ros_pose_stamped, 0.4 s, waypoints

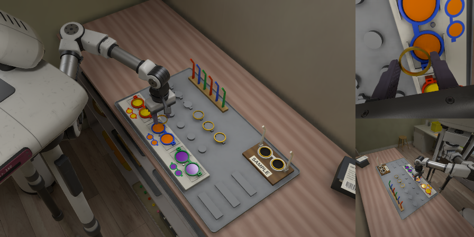R 575 -136 69, 1 0 -100, -94 33 -1, 47. Base. Camera -111 -735 1134, 52 39 -76, 59 -81 -1
pose: {position: {x: 0.5754, y: -0.1357, z: 0.0687}, orientation: {x: -0.577, y: 0.817, z: -0.003, w: 0.003}}
gripper: {position: 0.0466}
base: {forward: 0.0000, left: 0.0000, turn_left: 0.000}

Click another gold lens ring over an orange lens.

pose: {position: {x: 0.5535, y: -0.1336, z: 0.0545}, orientation: {x: -0.577, y: 0.817, z: -0.001, w: 0.000}}
gripper: {position: 0.0443}
